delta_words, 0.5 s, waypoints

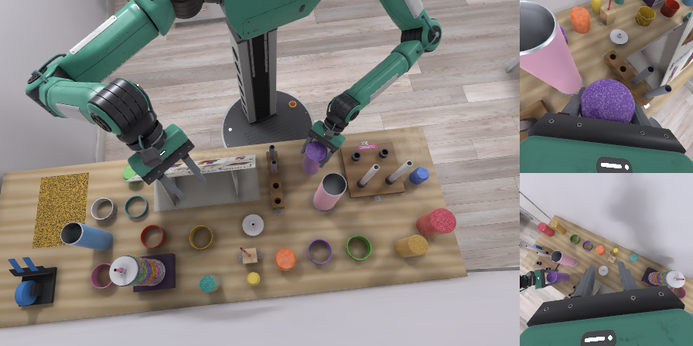R -170 614 185, 40 82 -42, -73 0 -69, 43. L 143 1034 411, -42 77 -49, -77 -2 64, 72. Base. Camera 1975, -4 95 32, 100 4 0

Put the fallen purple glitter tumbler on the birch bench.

R left 1 open 1 L right 4 down 18 near 5 tipnear 1 tipleft 1 close 8 B500500500
